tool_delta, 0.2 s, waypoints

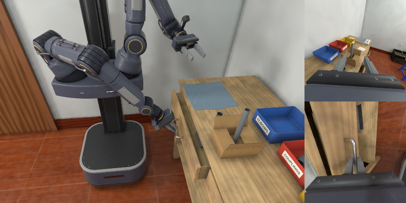R 116 749 712, 65 76 7, -75 65 -8, 12. L 191 363 766, 45 28 -85, -88 -2 -48, 55. Camera 1427, 0 62 78, 100 0 0

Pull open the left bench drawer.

R500525480499500500488 L497486527508494497500
